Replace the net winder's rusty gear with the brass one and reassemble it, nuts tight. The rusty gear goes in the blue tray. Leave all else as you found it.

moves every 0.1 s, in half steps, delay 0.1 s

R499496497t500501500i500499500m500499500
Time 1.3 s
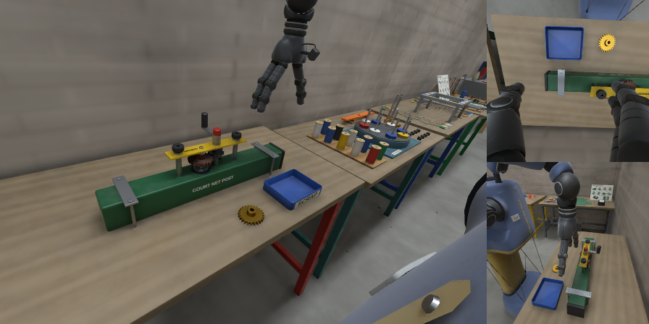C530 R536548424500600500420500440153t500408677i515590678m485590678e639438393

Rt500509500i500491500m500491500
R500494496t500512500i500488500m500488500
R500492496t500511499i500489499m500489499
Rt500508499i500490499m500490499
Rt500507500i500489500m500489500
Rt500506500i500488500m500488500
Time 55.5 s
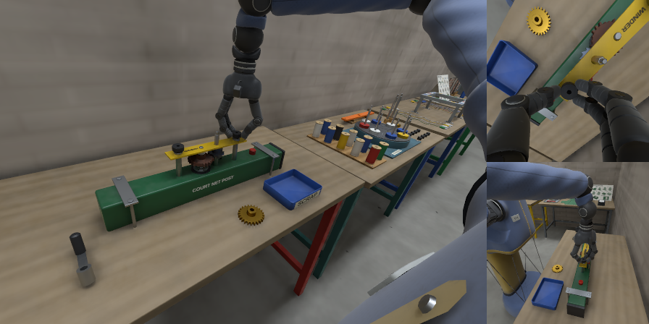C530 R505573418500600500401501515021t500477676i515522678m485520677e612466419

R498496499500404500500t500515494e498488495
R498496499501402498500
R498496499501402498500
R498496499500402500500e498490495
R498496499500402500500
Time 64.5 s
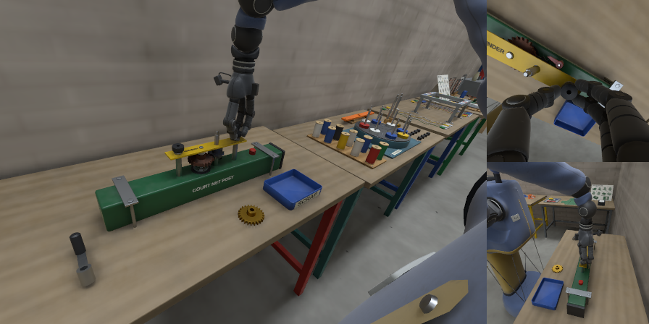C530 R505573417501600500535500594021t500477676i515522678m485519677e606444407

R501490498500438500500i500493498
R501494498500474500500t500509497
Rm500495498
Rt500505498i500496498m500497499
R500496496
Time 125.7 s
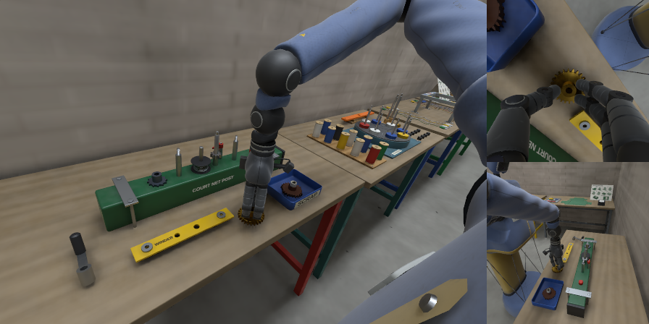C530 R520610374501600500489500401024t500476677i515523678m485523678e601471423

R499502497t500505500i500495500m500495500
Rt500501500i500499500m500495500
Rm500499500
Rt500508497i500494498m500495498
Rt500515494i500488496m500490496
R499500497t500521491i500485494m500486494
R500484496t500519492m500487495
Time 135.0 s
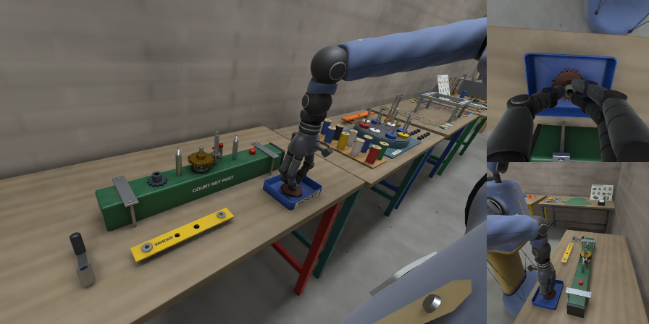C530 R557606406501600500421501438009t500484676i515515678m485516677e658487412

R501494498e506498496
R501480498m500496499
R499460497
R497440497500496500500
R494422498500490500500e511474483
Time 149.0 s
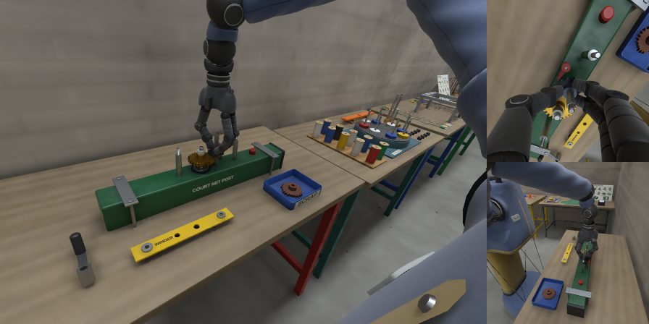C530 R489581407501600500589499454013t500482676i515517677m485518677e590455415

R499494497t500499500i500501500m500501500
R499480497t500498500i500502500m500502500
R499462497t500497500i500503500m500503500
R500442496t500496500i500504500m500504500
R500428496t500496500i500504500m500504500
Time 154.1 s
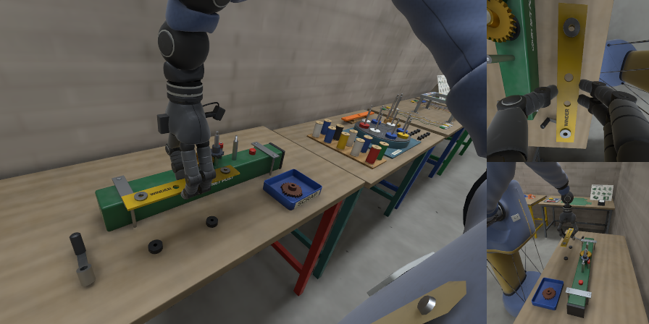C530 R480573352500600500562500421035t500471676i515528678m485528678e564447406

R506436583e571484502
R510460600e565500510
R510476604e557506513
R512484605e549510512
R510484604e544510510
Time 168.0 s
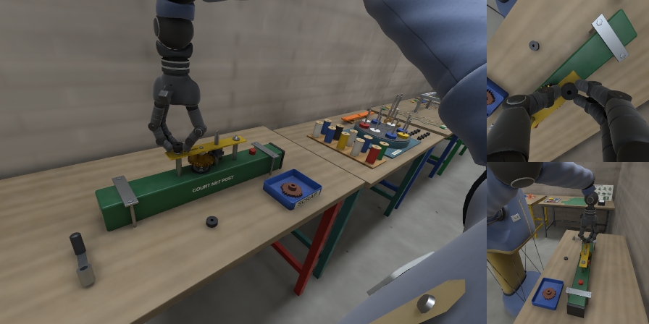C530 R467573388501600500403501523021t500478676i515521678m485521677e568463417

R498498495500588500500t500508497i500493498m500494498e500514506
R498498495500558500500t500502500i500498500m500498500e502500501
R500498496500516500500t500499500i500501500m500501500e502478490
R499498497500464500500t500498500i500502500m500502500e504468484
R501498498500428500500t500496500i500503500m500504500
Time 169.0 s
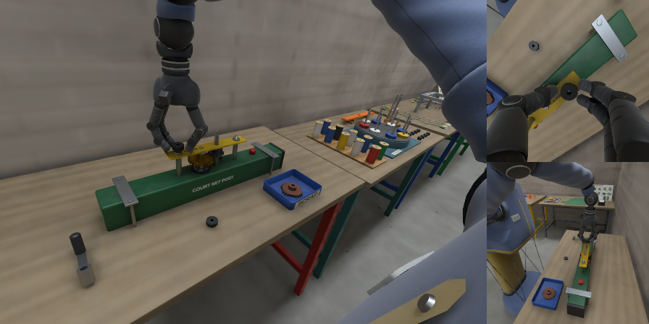C530 R467573388501600500400501506035t500470677i515528678m485528677e568457413

R499496497500402500500e498484490
R499498497500400500500
R498496499500402500500e497478486
R498498499500408500500
R498496499500410500500e497498497
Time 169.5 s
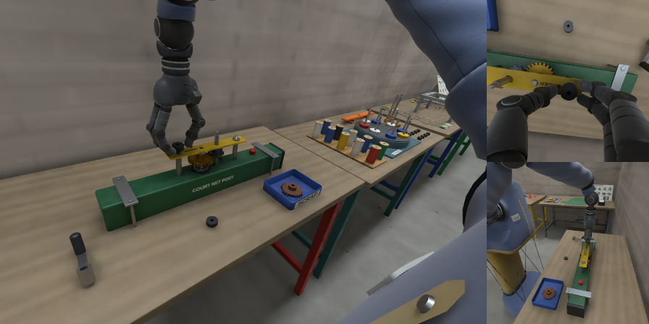C530 R466573388501600500433500425036t500470677i515528678m485528678e568451410

R499498497500404500500
R497498497500400500500
R497496497502400501500e495480487
R498496495502400501500
R498498495500398500500e494478484
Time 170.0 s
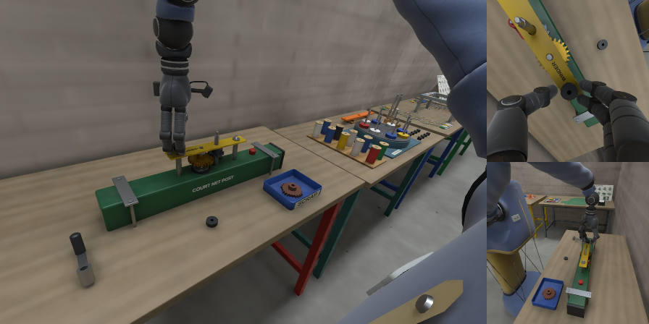C530 R466573389501600500515500401036t500470677i515528678m485528678e567448407

R498498495500398500500
R497496497500398500500
R500498496500400500500e494480482
R500498496500400500500
R500496496500400500500
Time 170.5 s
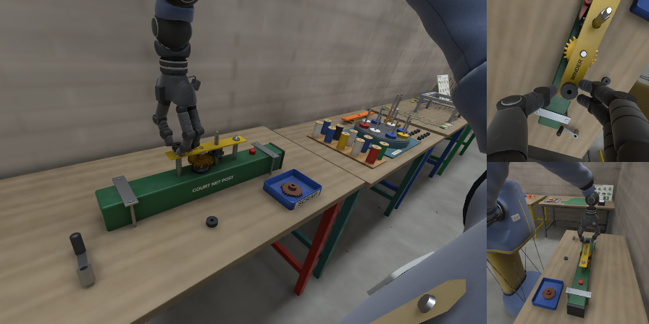C530 R466573388501600500588499453036t500470677i515528678m485528678e566441403

R500498496500398500500e493478480
R500496496500398500500
R502496496502398501500
R502496496500400500500e494478478
R502498496500400500500
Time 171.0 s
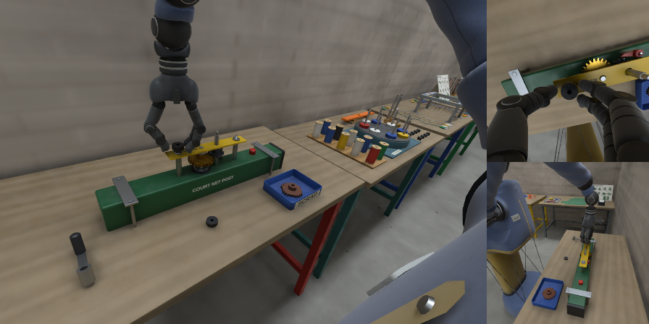C530 R466573388501600500591499542036t500470677i515528678m485528678e564435397

R502498496500398500500
R502498496500398500500t500503500i500497500m500497500e490478476
R502498496500400500500t500505500i500495500m500495500
R502496496500400500500t500505500i500495500m500495500
R501496498500424500500t500505500i500495500m500495500e491484481
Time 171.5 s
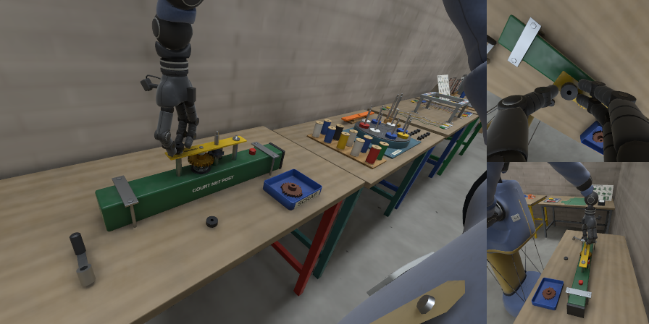C530 R466573387501600500521500598032t500472677i515526678m485526678e562428390

R499498497500464500500t500503499i500498499m500497499
R499498497t500508497i500494498m500493498
Rt500514494i500490496m500489496
Rt500516494i500488496m500487496
R499496497500526500500t500516494e505522524
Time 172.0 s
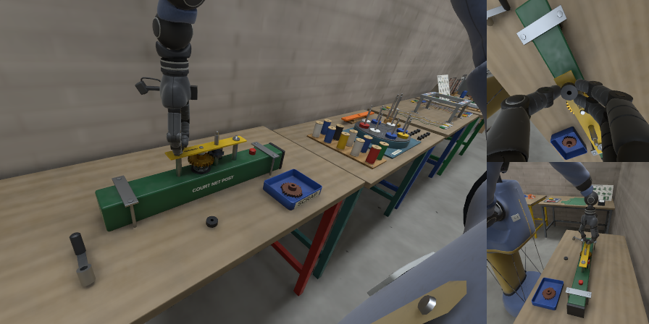C530 R466573387501600500487500599022t500477676i515521677m485521678e561425387

R496496498500564500500t500513496i500491498m500490497
R496496498500592500500t500510497i500493498m500492497
R496496498502600501500t500512496i500492498m500491497
R496496498502602501500t500515494i500490497m500489496
R497496501500602500500e504528526
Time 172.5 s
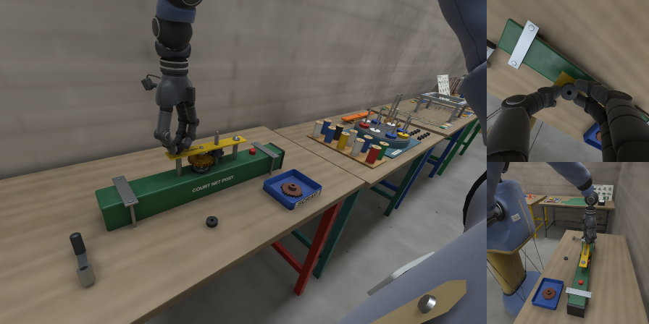C530 R466573387500600500543500590021t500477676i515521677m485521678e563432394

R497498501500602500500
R497496501500600500500
R499496502500600500500t500514495i500491497m500490496e505528524
R499496502502600501500
R499496502502600501500
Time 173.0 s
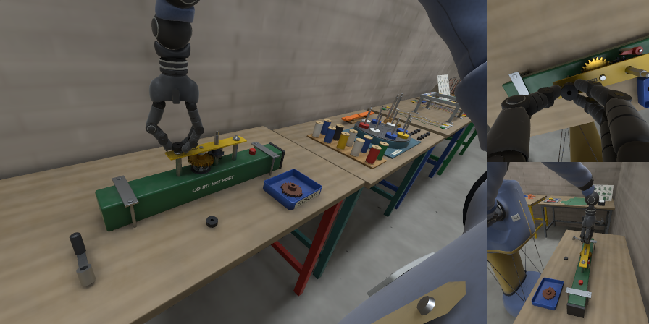C530 R466573388501600500598500521021t500478676i515521677m485521678e565439400

R501496503500602500500e505528524
R502496501500602500500
R502496501500600500500e505524519
R504496502500600500500
R504496500500600500500
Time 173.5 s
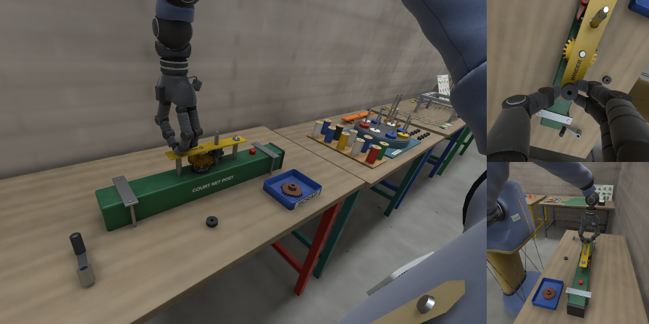C530 R466573389500600500576500435021t500478676i515521678m485522678e567445405

R504496500501600498500e504524517
R505496498501600498500
R503496497503602499500e503522514
R503496497502600501500
R504496495500600500500e504524517
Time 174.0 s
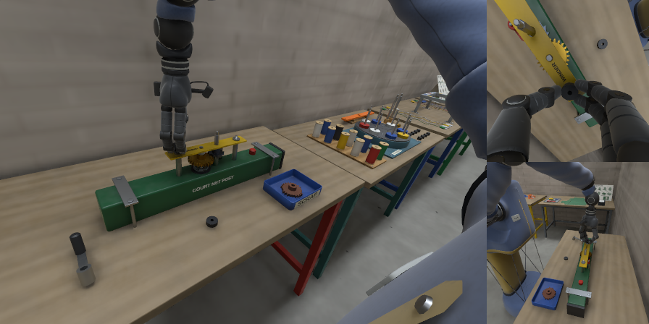C530 R466573389500600500494500400021t500479676i515521678m485522678e568451410

R504496495500600500500
R502496494500602500500e501522513
R502496494500602500500
R502496494500600500500e500522511
R500496494500600500500t500512495i500489496m500488496
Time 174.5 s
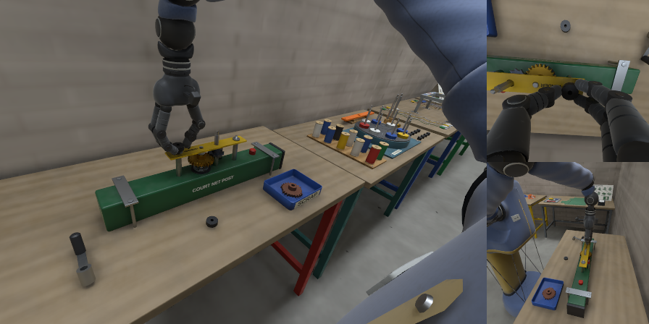C530 R467573388500600500417500444021t500479676i515522678m485522678e569457414

R500496494500600500500e498520510
R500496496500600500500
R498496495500600500500e495522511
R498496495500602500500
R498496495500600500500t500512496i500491497m500490497e496518509
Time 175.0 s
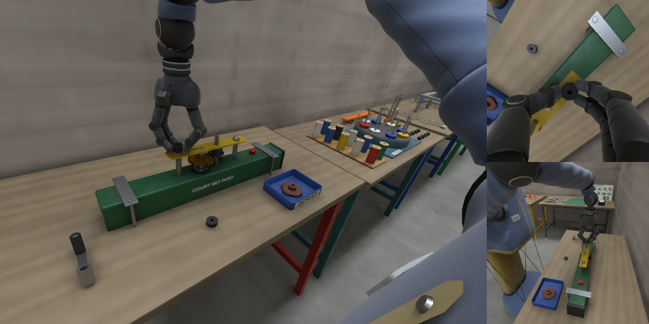C530 R467573388500600500405500531021t500478676i515521677m485521677e569462416

R497496497500572500500t500505498i500496499m500496499e497504501
R499496497500536500500t500499500i500501500m500501500e499488493
R499496497500484500500t500498500i500502500m500502500e501470483
R501496498500440500500t500498500i500504500m500503500
R503496499500416500500t500497500i500504500m500504500e503476488
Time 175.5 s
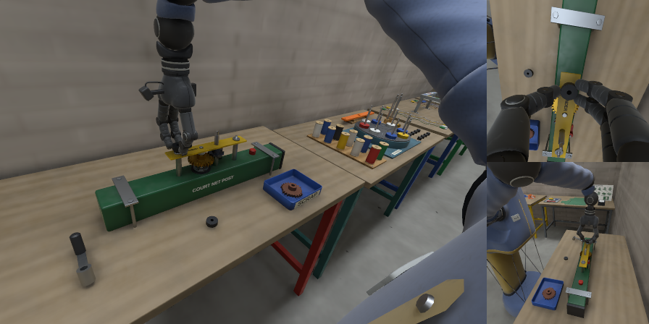C530 R467573388501600500429501570024t500476676i515523678m485523678e568460415

R502498501500406500500t500496500i500504500m500505500
R500498500500404500500t500496500i500503500e500482489
R501498498500404500500
R501496498500402500500e500482489
R498498499500402500500i500501500
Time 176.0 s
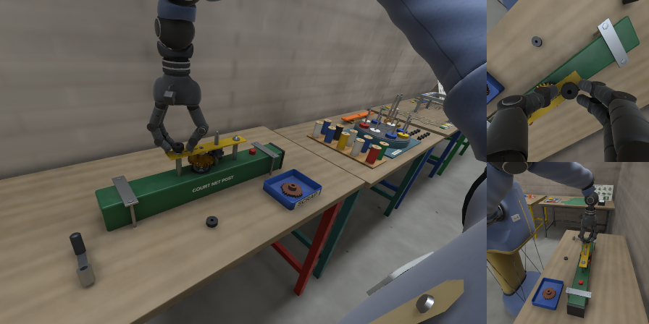C530 R467573388501600500400501495034t500471676i515527678m485528678e569454412

R498496499502400501500e496482488
R498498499502402501500
R498496499500406500500t500499500e499498497
R498498499500408500500
R498498499500406500500
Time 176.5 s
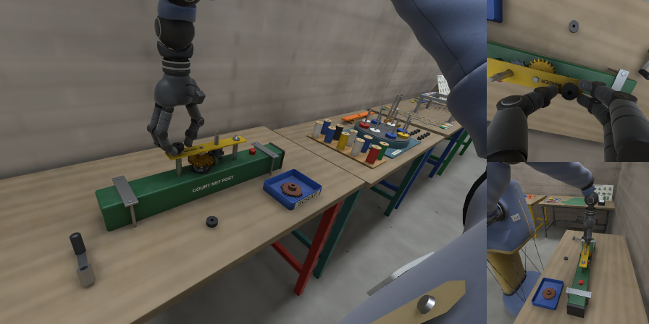C530 R467573389500600500441500419036t500470676i515528678m485528678e568450409

R497496497500402500500e495482487
R497496497501400498500
R498498495501400498500e492478484
R497498497500398500500
R499498497500398500500e496478483
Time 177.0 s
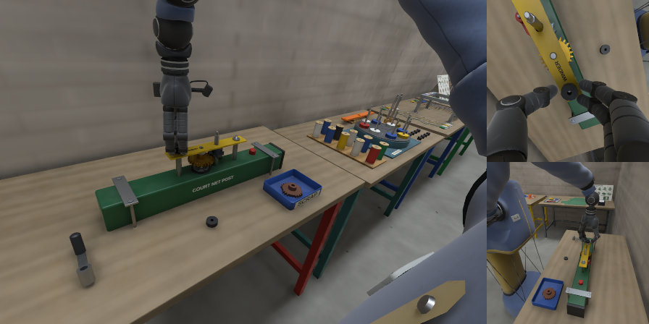C530 R466573389501600500526500403036t500470676i515528678m485528678e567445406

R500498496500400500500
R498496495500398500500e495476481
R498496495500398500500
R500498496500398500500e495478481
R500498496500400500500
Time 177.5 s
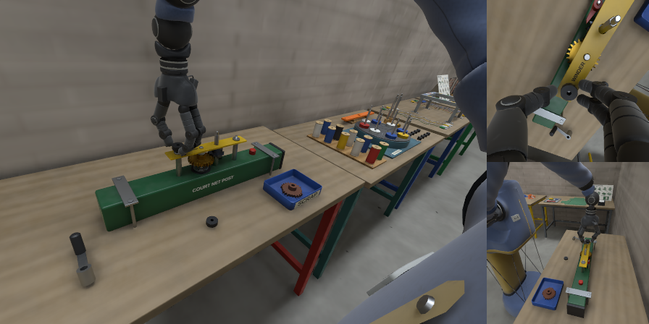C530 R466573388501600500593499463036t500470676i515528678m485528678e565439400

R500498496500400500500e493478480
R500496496500398500500
R500496496500398500500e494476478
R502498496500400500500
R502498496500398500500e493478475
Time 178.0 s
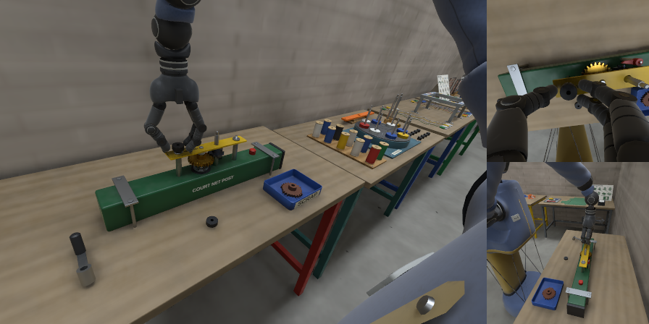C530 R466573388501600500586499552036t500470676i515528678m485528678e563432394

R502498496500398500500
R502496496500400500500t500504500i500496500m500496500e491478475
R502496496500400500500
R502498496500410500500t500504500i500496500m500496500
R501498498500448500500t500504500i500496500m500496500
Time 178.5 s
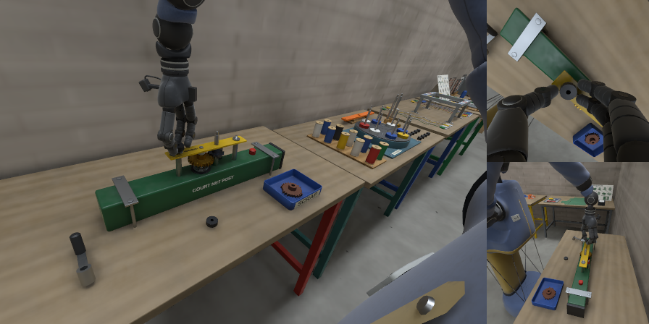C530 R466573388501600500511500599031t500472676i515526678m485526678e561425387

R501498498500482500500t500500501i500501500m500501500
Rt500504498i500497499m500497499
Rt500511496i500493498m500493498
Rt500517493i500488496m500487496
R499496497500516500500m500490497
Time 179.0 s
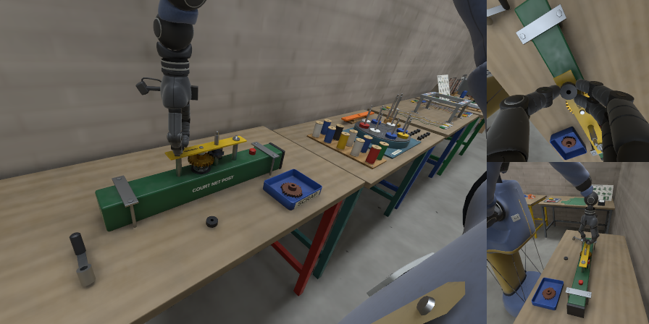C530 R467573388500600500487500599024t500476676i515522677m485522677e561424385

R499496497500554500500t500516494i500488496m500491497e507526531
R498496499500586500500t500515495m500491497
R498496499500598500500
R496496498500600500500i500489497e505528528
R496496498500602500500t500516494
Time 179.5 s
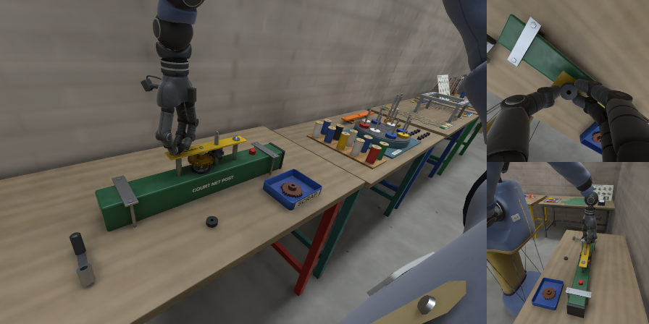C530 R466573388501600500538500593021t500477676i515521677m485519677e563430392

R498496499502602501500
R498496499502600501500e504528526
R498496499500600500500
R500496500500600500500e503526523
R500496500500602500500
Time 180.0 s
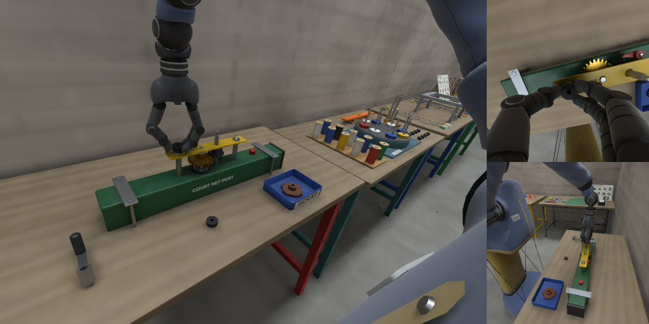C530 R466573388500600500597500526021t500477676i515521677m485519677e565436398

R501496498500602500500
R500496500500600500500e504526521
R501498498500600500500
R501496498502600501500
R503496499500600500500e503526519
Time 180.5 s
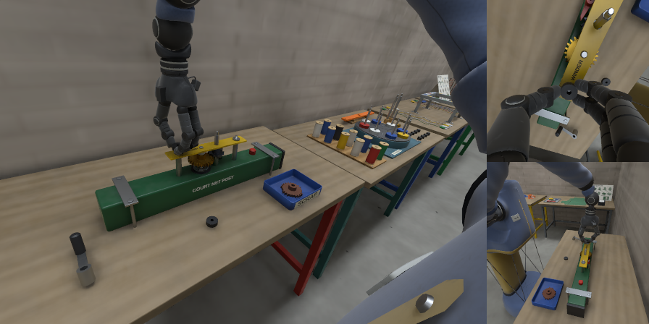C530 R466573388500600500573500432021t500477676i515521677m485519677e567445405

R501496498500600500500
R501496498501600498500
R502496496500600500500e502524516
R502498496500602500500
R502496496502600501500
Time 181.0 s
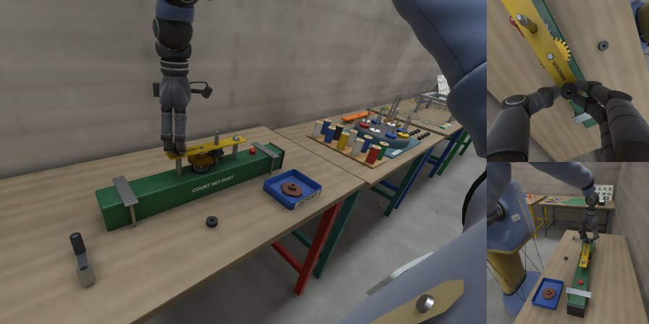C530 R466573389500600500500500400021t500477676i515521677m485520677e567449408

R502496496500600500500e502524516
R502496496500600500500
R502496496500600500500e501522513
R500496496500602500500
R500496496500602500500e499524513
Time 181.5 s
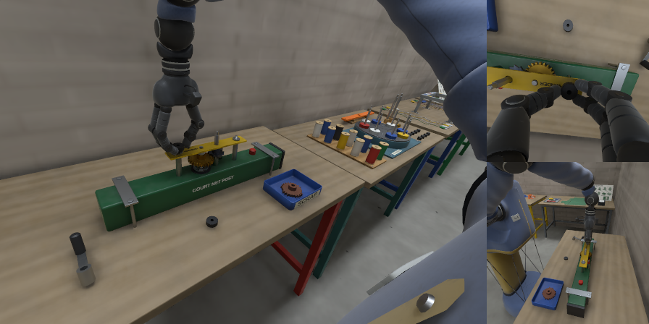C530 R467573388500600500421500439021t500477676i515521677m485520677e568455412

R500496496500600500500
R500496496500600500500e498522510
R500496496500600500500
R500496496500600500500e498520510
R497496497500600500500
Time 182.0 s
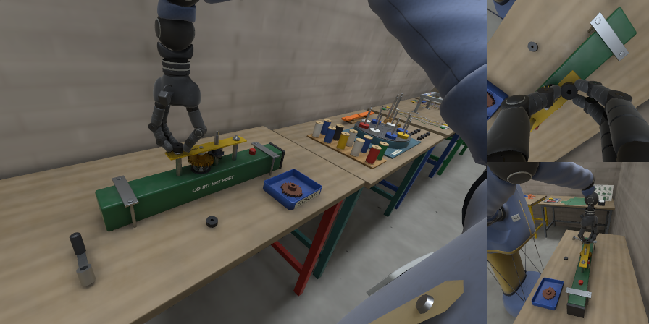C530 R467573388500600500404500526021t500477676i515521677m485520677e569461415

R497496497500582500500t500508498i500494498m500495499e498512506
R499496497500550500500t500501500i500500501m500501500e499496497
R499496497501502498500t500499500i500502500m500502500e498470484
R499496497501452498500t500498499i500503500m500503500e499466482
R498496499500420500500t500497499i500504499m500504500
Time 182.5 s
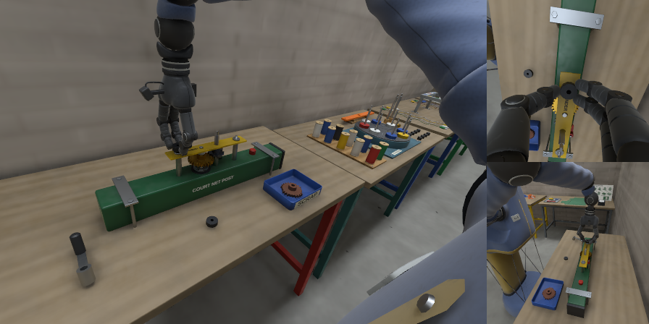C530 R467573388501600500431501572024t500475676i515522678m485521677e568460415

R500496500500406500500t500497500e502482490
R500496500500400500500t500498500
R501496498500398500500i500502500m500502500e501478487
R500498496500398500500t500499500m500503500
R499496497500402500500t500498501i500502501m500503501e498482488
